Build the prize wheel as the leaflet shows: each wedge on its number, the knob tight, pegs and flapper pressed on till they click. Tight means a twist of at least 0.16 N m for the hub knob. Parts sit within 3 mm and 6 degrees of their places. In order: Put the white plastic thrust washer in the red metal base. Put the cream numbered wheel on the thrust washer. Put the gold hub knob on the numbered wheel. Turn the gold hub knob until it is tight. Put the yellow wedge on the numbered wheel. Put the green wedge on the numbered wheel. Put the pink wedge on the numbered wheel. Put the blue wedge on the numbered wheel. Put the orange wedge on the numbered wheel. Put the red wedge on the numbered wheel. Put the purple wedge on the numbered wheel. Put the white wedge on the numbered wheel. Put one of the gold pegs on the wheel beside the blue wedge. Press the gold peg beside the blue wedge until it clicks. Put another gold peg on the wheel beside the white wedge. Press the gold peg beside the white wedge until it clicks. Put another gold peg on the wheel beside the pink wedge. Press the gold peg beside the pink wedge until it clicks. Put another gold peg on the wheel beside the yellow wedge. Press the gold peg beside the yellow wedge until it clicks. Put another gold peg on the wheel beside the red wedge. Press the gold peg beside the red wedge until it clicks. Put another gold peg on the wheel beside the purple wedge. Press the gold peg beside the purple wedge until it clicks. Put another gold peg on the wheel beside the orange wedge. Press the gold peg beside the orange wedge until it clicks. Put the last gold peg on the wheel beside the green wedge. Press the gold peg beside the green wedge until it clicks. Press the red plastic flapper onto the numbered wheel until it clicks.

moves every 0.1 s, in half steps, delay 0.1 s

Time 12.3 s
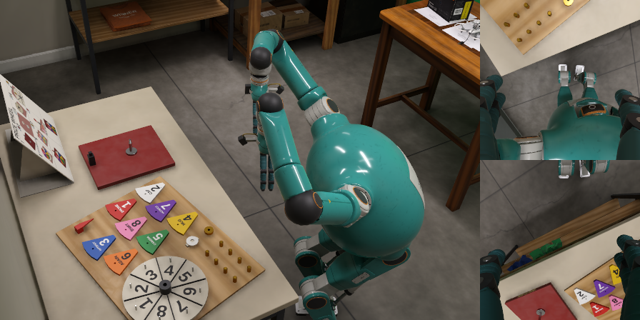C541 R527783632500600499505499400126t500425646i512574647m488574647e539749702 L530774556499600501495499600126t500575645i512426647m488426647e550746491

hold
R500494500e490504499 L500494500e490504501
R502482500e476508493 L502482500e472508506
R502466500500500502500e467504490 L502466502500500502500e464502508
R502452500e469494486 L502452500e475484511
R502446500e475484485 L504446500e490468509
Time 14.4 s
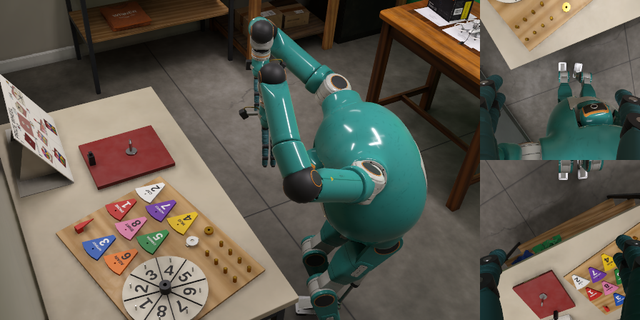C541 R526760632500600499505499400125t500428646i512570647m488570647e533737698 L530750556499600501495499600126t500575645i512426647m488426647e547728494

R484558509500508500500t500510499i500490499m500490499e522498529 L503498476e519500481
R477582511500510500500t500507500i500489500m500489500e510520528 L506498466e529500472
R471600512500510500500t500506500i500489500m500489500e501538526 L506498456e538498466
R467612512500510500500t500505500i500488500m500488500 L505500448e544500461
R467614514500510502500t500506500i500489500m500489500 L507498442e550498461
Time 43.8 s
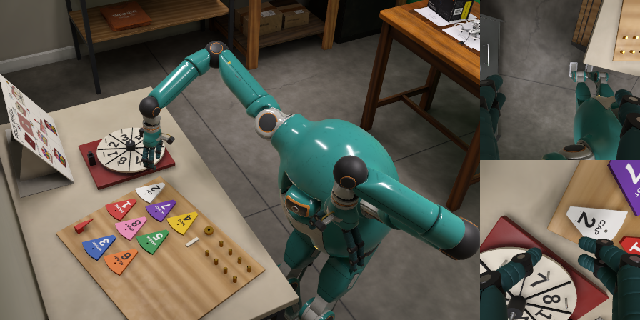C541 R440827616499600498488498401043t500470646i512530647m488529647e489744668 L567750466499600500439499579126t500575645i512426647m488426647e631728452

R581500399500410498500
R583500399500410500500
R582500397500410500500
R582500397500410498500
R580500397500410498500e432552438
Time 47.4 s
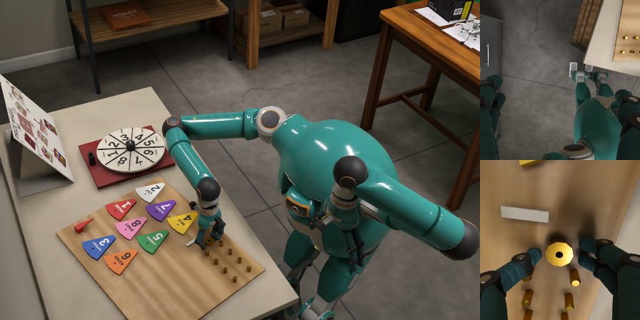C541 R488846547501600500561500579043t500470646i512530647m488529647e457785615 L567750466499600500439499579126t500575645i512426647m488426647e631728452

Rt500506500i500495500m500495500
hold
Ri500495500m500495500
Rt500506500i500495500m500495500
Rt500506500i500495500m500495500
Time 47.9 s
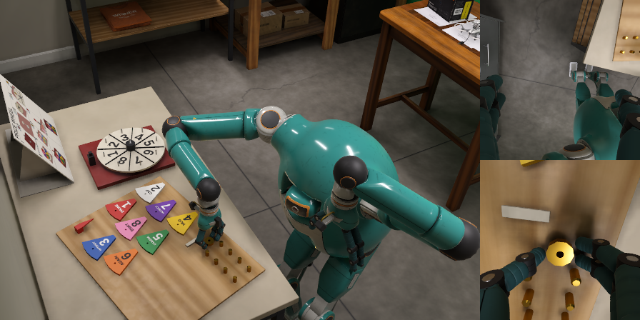C541 R488846547501600499561500579032t500475646i512525647m488524647e457785615 L567750466499600500439499579126t500575645i512426647m488426647e631728452

Rt500506500i500495500m500495500
Rt500506500i500495500m500495500
Rt500501500i500498500m500495500
R500502502t500501499i500500499m500495500
Rt500503499i500498500m500499500
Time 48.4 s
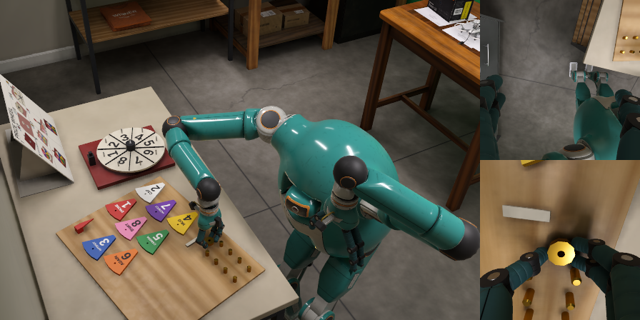C541 R488846547500600499561500579025t500478646i512521647m488518647e457785615 L567750466499600500439499579126t500575645i512426647m488426647e631728452

Rt500507498i500496499m500498499
Rt500511497i500493498m500496498
Rt500512496i500492497m500494497
Rm500493498
Rt500510497i500492498
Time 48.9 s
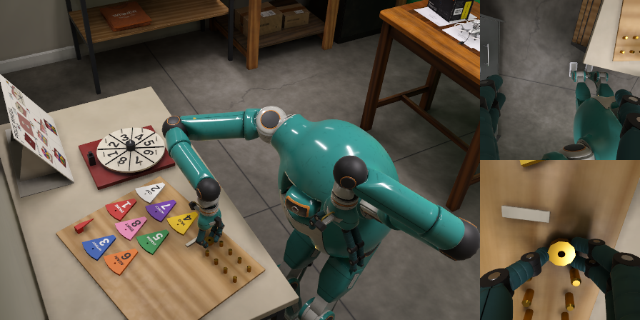C541 R488846547501600499561500579022t500480646i512521647m488518646e457785615 L567750466499600500439499579126t500575645i512426647m488426647e631728452

hold
hold
R500488500e500486498
R500472502
R494444506500502500500
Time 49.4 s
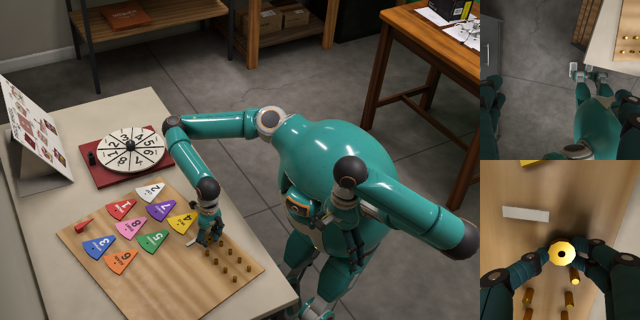C541 R488843547501600499561500579022t500481646i512521647m488518647e457783615 L567750466499600500439499579126t500575645i512426647m488426647e631728452

R485424519500506500500t500508497m500494498
R466414542500512500500t500507498i500493498m500495498
R450426569500518500500
R435448590502524500500t500508497i500492498m500494498
R427472598502528498500t500507497i500493498m500495498
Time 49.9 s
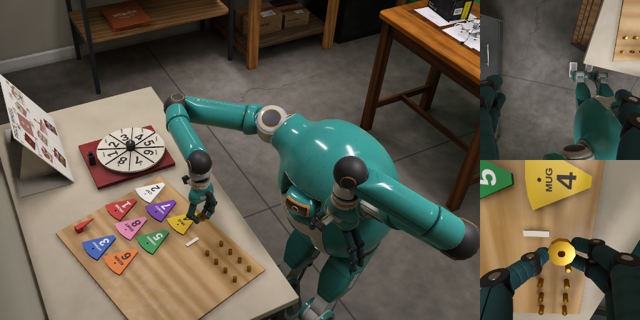C541 R478825561500600499571500570022t500480646i512521647m488518646e460768634 L567750466499600500439499579126t500575645i512426647m488426647e631728452

R424488602502530498500t500507498
R424498602500530500500
R424500602500528502500
R424500602502528502500
R424500604502530500500
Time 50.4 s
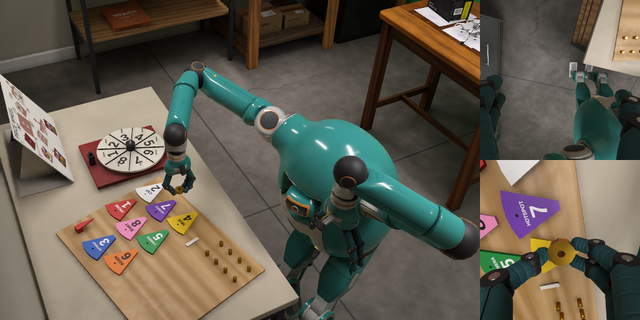C541 R457823588501600499587500549023t500480646i512521647m488518646e476755660 L567750466499600500439499579126t500575645i512426647m488426647e631728452

R424500604502530500500
R424498602500530500500
R424500602500530500500
R426500602502530502500
R426500602502530502500
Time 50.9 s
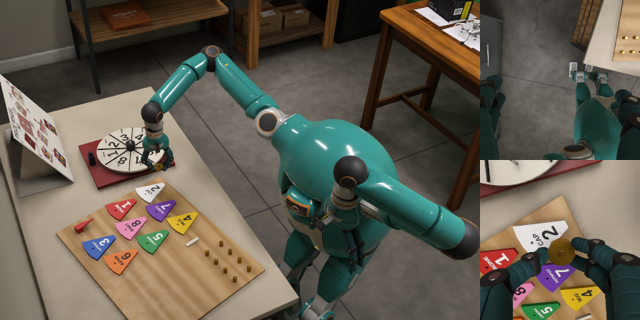C541 R436823616501600499598499522023t500480646i512521647m488518646e487746667 L567750466499600500439499579126t500575645i512426647m488426647e631728452

R424500602502528502500
R424500602502528500500
R426500602500530500500
R427500600500528502500t500509497i500492498
R435500590502524502500t500510497m500494499
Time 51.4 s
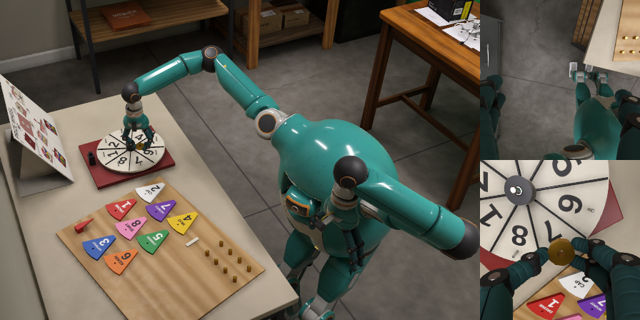C541 R418823641501600499600499497022t500480646i512521647m488518646e486747667 L567750466499600500439499579126t500575645i512426647m488426647e631728452

R444502575502520502500m500494498
R461506550502514500500
R478510529502508500500i500491497
hold
R498502502t500508497i500492497m500495498
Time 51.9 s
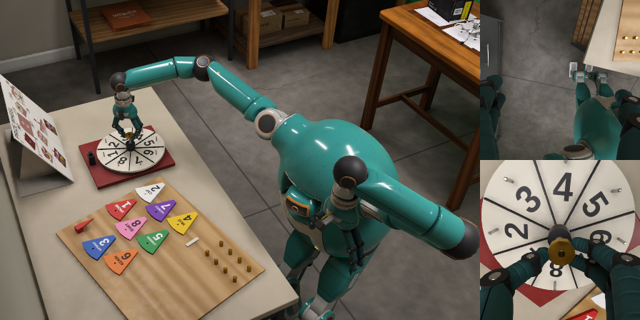C541 R407825656501600500599499484022t500480646i512521647m488518646e480755664 L567750466499600500439499579126t500575645i512426647m488426647e631728452

Ri500492498m500495499
hold
hold
R500504500500500502500
R500508498
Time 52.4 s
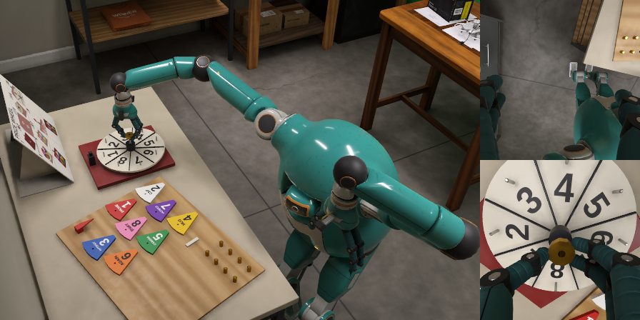C541 R407825656500600500599500484022t500480646i512521647m488518647e480755664 L567750466499600500439499579126t500575645i512426647m488426647e631728452

R500510498502502502500
R500512498
R500512500500500502500
R500512500500500502500
R500512500
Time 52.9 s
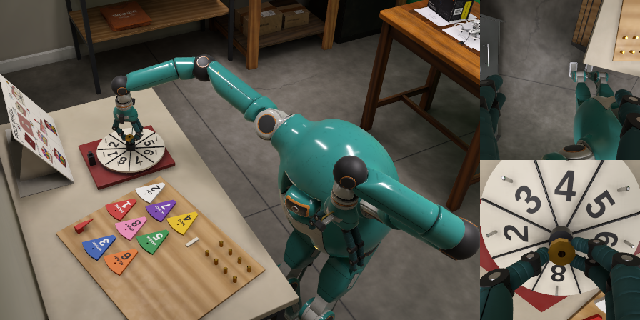C541 R407828656499600501599501483022t500480646i512521647m488518647e480755664 L567750466499600500439499579126t500575645i512426647m488426647e631728452

R500512500
R500510500
hold
hold
R500502498500524500500t500510497i500490497m500493498
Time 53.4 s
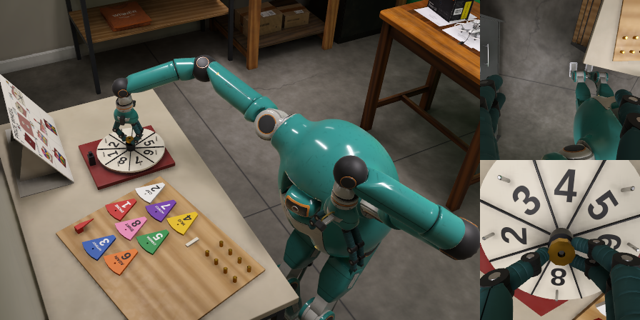C541 R407830656498600501599502483022t500480646i512521647m488518647e480755664 L567750466499600500439499579126t500575645i512426647m488426647e631728452

R500502498500550502500t500511496m500492497
R500502500498580502500t500512496i500490497
R500500500498602502500
R500502498498612502500
R500502498500616502500
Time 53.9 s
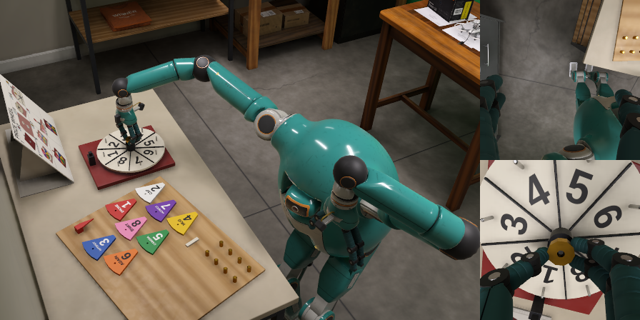C541 R406830656498600501560502420022t500480646i512520646m488517646e480755664 L567750466499600500439499579126t500575645i512426647m488426647e631728452

R500500496500616502500
R500500496498614502500
R500502496498614504500
R500502496498616504500
R500500494498616504500
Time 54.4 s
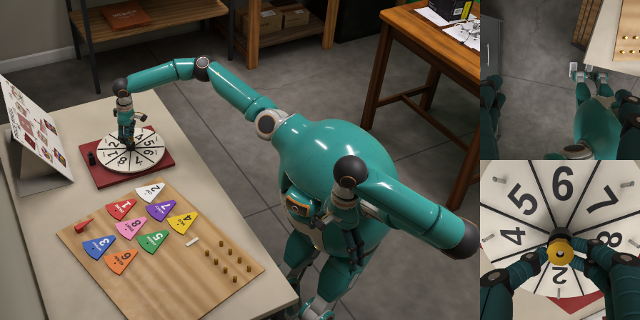C541 R407830656498600502459501409022t500479646i512519646m488517646e480755665 L567750466499600500439499579126t500575645i512426647m488426647e631728452

R498500494498616502500
R498502494498616502500
R498502492498614504500
R498500492498614504500m500495498
R496500492498614504500
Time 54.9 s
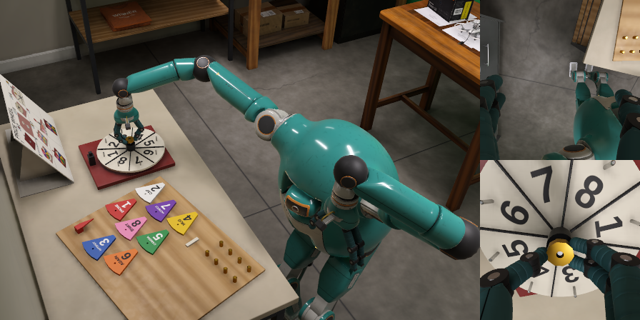C541 R407830656499600502400499492022t500479646i512519646m488517646e480756664 L567750466499600500439499579126t500575645i512426647m488426647e631728452

R496502492498616504500
R496502492498616504500
R494500494498614506500
R494502494498614506500
R494502494498614504500
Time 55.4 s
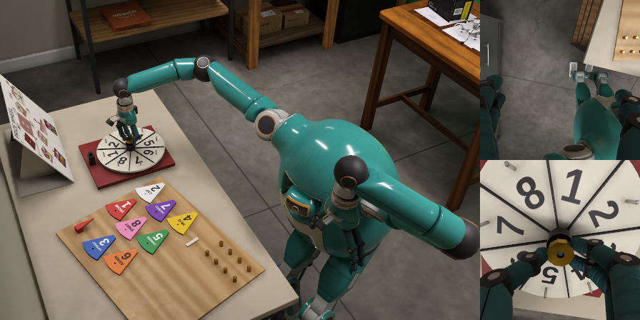C541 R407830656499600502445498583022t500480646i512520647m488517646e480755665 L568750466499600500439499579126t500575645i512426647m488426647e631728452

R492500496498616504500
R492500496498616504500
R492500498500616504500
R492502498500616504500
R494502500500610504500m500491498
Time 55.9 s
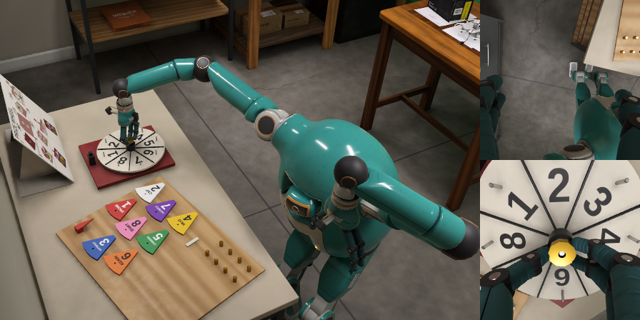C541 R407830655499600501547499588022t500481646i512521647m488519646e480756664 L568750466499600500439499579126t500575645i512426647m488426647e631728452

R494500500500592504500
R496500502500568502500
R496502502500536502500
hold
hold
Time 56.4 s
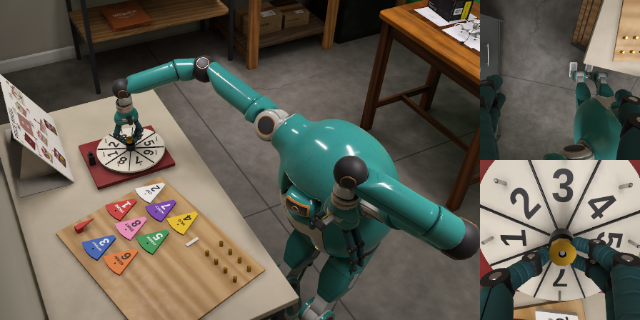C541 R407830655499600501585501553022t500481646i512521647m488519647e480756664 L567750466499600500439499579126t500575645i512426647m488426647e631728452

R500500500500500500500
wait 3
Rt500509497i500490497m500493498
R498502500t500504499i500496499m500497499
Rt500499500i500501500m500501500
Rt500498500i500502500m500502500
Rt500497500i500503500m500503500
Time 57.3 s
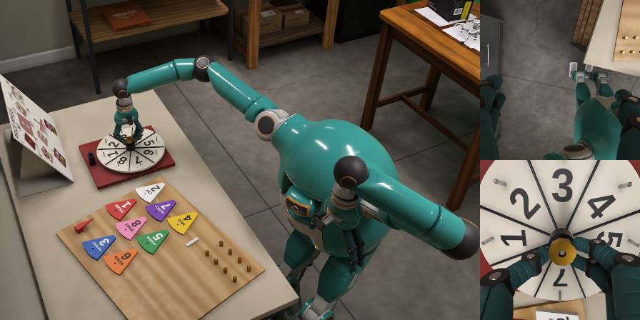C541 R407830655499600501585500553024t500480646i512523647m488520647e480756665 L567750466499600500439499579126t500575645i512426647m488426647e631728452

Rt500496500i500504500m500504500
Rt500494500i500505500m500506500
Ri500502500m500504500
Ri500499500
hold
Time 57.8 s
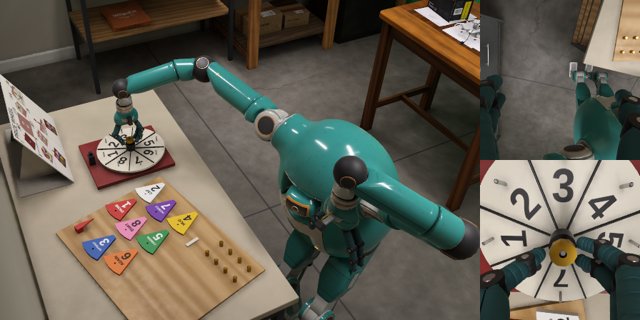C541 R407830655499600501585501553036t500474646i512527647m488526647e480756664 L567750466499600500439499579126t500575645i512426647m488426647e631728452

R500500500500498500500
R500500502500480500500
R500500502500456500500
R500500502500426498500
R500500500500402498500
R500500500500390498500
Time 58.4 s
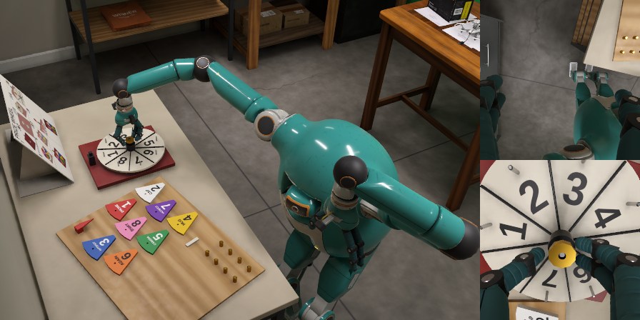C541 R407830656499600501556500583035t500473646i512525647m488526647e480756665 L567750466499600500439499579126t500575645i512426647m488426647e631728452

R500498500502386498500
R500500500502384498500
R500500500502384498500
R500500500500384498500
R500500500500386496500
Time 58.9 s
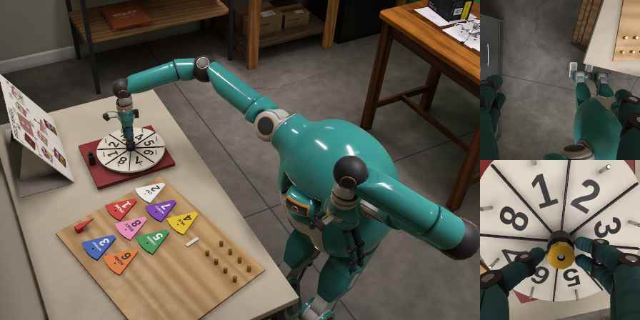C541 R407830656498600501465498594035t500473646i512525647m488526647e480756665 L567750466499600500439499579126t500575645i512426647m488426647e631728452

R500500500502386496500
R500500500502384498500
R500500500500384498500
R500500500500386498500
R500500500502386498500
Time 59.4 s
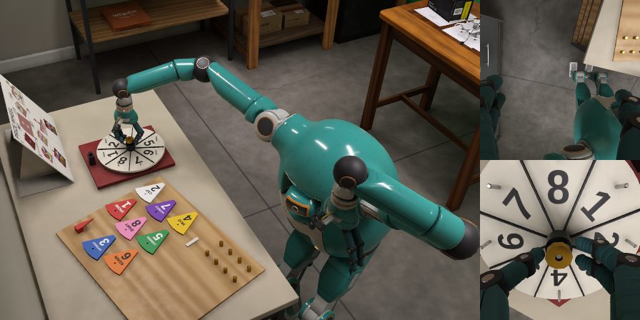C541 R407830656499600501400499504035t500473646i512525647m488526647e480756665 L567750466499600500439499579126t500575645i512426647m488426647e631728452

R500500500502384498500
R500500500500384496500
R500500500500384496500
R500500500502384498500
R500500500502386498500
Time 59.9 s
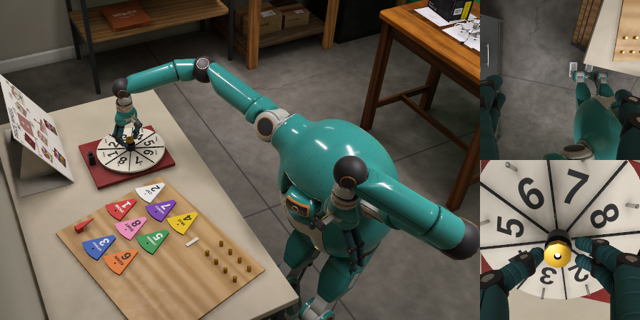C541 R407830656499600501440500420036t500473646i512525647m488526647e480757665 L567750466499600500439499579126t500575645i512426647m488426647e631728452

R500500500500386498500
R500502502500384498500
R498500502502384498500
R500500500502384498500
R500500500502384498500
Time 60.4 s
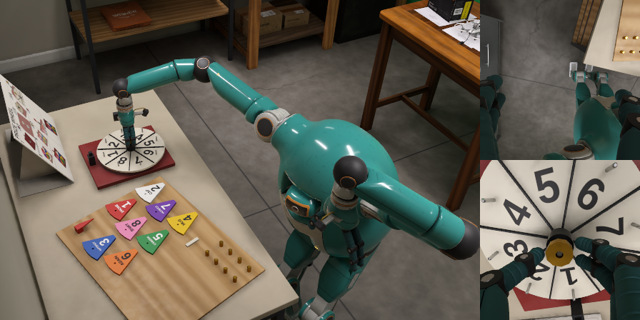C541 R407830656498600501541502409036t500473646i512525647m488526647e480757665 L567750466499600500439499579126t500575645i512426647m488426647e631728452

R500498500500386498500
R500500500500404498500
R500500500502428498500
R500500500502458498500
hold
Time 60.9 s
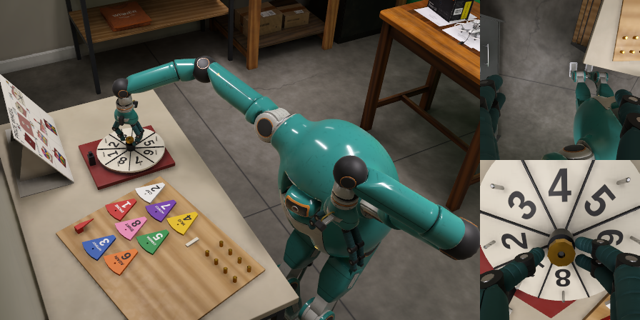C541 R407830656498600501597502478036t500473646i512525647m488526647e480757665 L567750466499600500439499579126t500575645i512426647m488426647e631728452

hold
Rt500504500i500496500m500497500
Rt500506500i500494500m500494500
Rt500506500i500494500
Rt500506500i500494500m500494500
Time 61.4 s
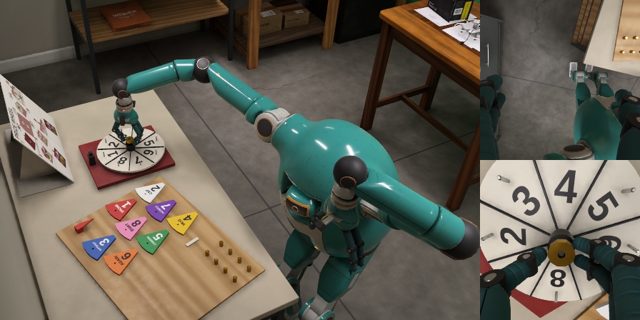C541 R407830656499600502599501484027t500478646i512522647m488521647e480757665 L567750466499600500439499579126t500575645i512426647m488426647e631728452

Rt500506499i500499499m500494499
Rt500501500m500494500
Rt500503499i500496499m500498500
Rt500507497i500492498m500496498
Rt500510496i500490497m500494497
hold
Rt500509497
R500500500500518502500
R500500500500544502500t500509497
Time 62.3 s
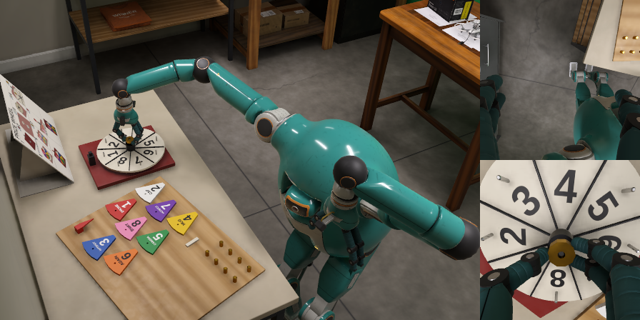C541 R407830656499600502598501482022t500480646i512521647m488518646e480757665 L567750466499600500439499579126t500575645i512426647m488426647e631728452

R500500500498574502500m500494498
R500500500498598502500t500510497i500491498
R500500498500612502500
R500500498500616502500
R500500498500616504500
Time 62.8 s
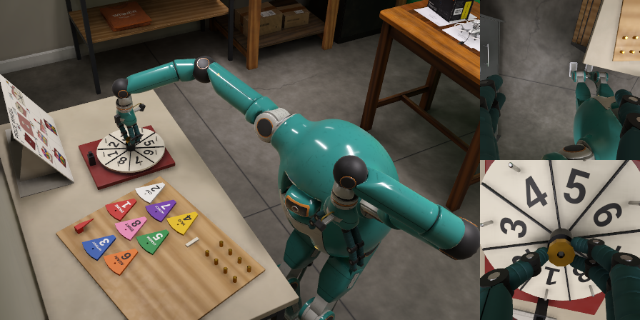C541 R407830656499600502555502417022t500480646i512520647m488518646e480757665 L567750466499600500439499579126t500575645i512426647m488426647e631728452

R500500498498616504500t500512495i500491497m500494498
R500500496498614504500t500513495i500490497m500493498
R500500496498614504500
R500500496500616504500m500494498
R500500496498616502500
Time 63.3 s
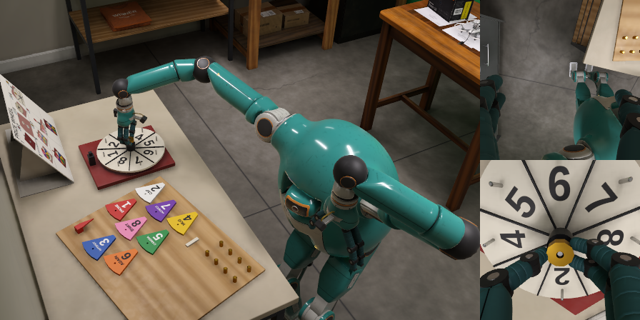C541 R407831656498600502453501411022t500479646i512519647m488517646e480757665 L567750466499600500439499579126t500575645i512426647m488426647e631728452

R498500496498614502500
R498500494498616504500
R498500494500616504500
R498500494500614504500
R496500494498614504500
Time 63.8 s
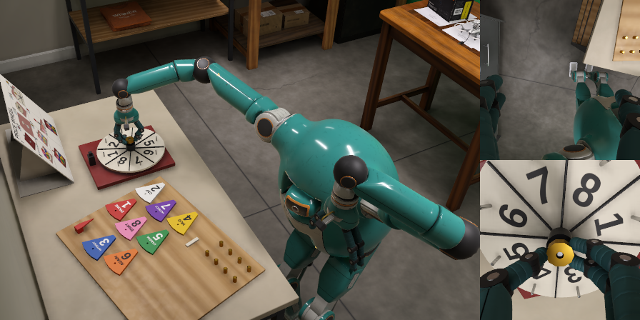C541 R407831656500600503401500488022t500479646i512519647m488517646e480758665 L567750466499600500439499579126t500575645i512426647m488426647e631728452

R496500494498616504500
R496500496498616504500
R496500496500614506500
R494500496500614506500
R494500496500616504500
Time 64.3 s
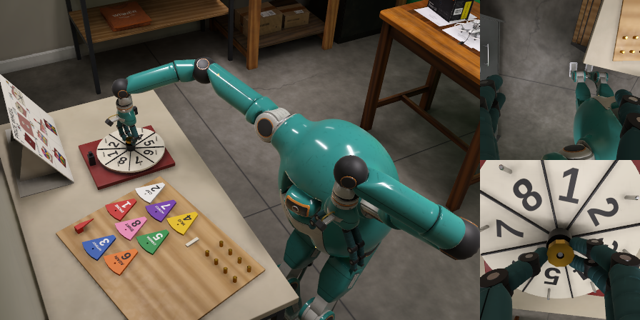C541 R407831656500600502441499581022t500479646i512519647m488517646e480758665 L567750466499600500439499579126t500575645i512426647m488426647e631728452

R494500498498616504500
R494500498500616504500
R494500498500614504500
R494500500500614504500
R496500500500596504500
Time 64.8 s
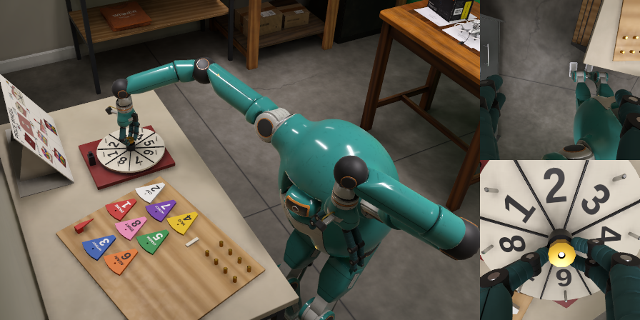C541 R407831655500600501542499591022t500481645i512521647m488518646e480758665 L567750466499600500439499579126t500575645i512426647m488426647e631728452

R496500502500572504500
R498500502500542502500
hold
R498500502500504500500
hold
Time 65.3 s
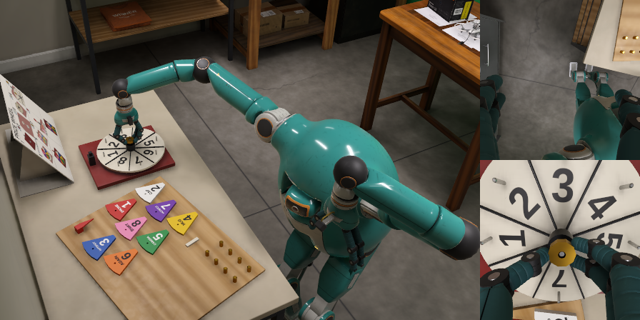C541 R407831655499600501584500554022t500481645i512521647m488518646e480757665 L567750466499600500439499579126t500575645i512426647m488426647e631728452

hold
Rt500510497i500490497
Rt500504499i500496499m500497499
Rt500499500i500501500m500501500
Rt500498500i500502500m500502500
Rt500497500i500503500m500503500
Rt500496500i500504500m500504500
Rt500495500m500505500
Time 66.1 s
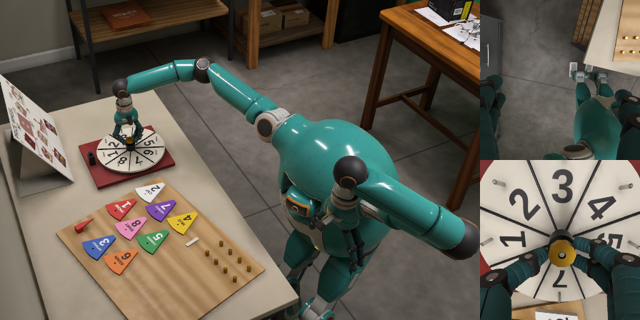C541 R407831656499600501584500554029t500477646i512524647m488522647e480757665 L567750466499600500439499579126t500575645i512426647m488426647e631728452

hold
Ri500500499
hold
R500500498500498500500
R500500500500480500500
R500500500500456500500
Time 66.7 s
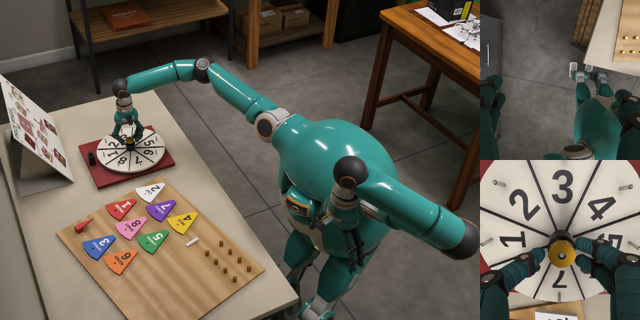C541 R407831656499600501583500556035t500473646i512525647m488526647e480757665 L567750466499600500439499579126t500575645i512426647m488426647e631728452

R500500500500426498500
R500500500500402498500
R500500500500390498500
R500500500500386498500
R500500500500384498500
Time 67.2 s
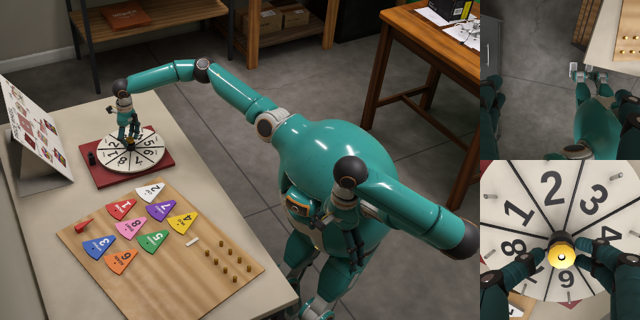C541 R407831656499600501527500596035t500473646i512525646m488526647e480758665 L567750466499600500439499579126t500575645i512426647m488426647e631728452

R500500500500384498500
R500500500500384498500
R500500500500386498500e498494496
R500500500500386498500
R498498498500384498500
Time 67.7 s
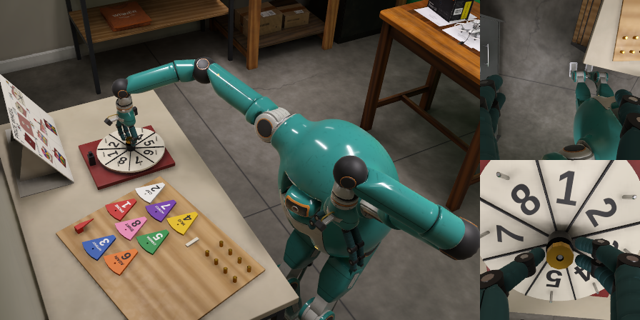C541 R407831656499600501429499570035t500473646i512525646m488526647e480757665 L567750466499600500439499579126t500575645i512426647m488426647e631728452

R500500500500384498500
R500500500500386498500
R500500502500386498500
R500500500500384498500
R500500500500384498500
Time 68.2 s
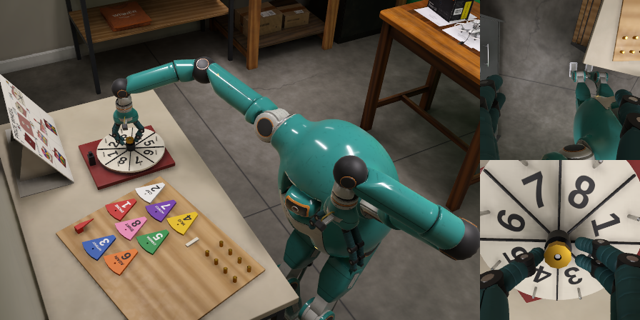C541 R407831656499600500408500461035t500473646i512525646m488526647e480758665 L567750466499600500439499579126t500575645i512426647m488426647e631728452

R500500500500386498500
R500500500500386498500
R500500500500384498500
R500500500500384498500
R500500500502386498500
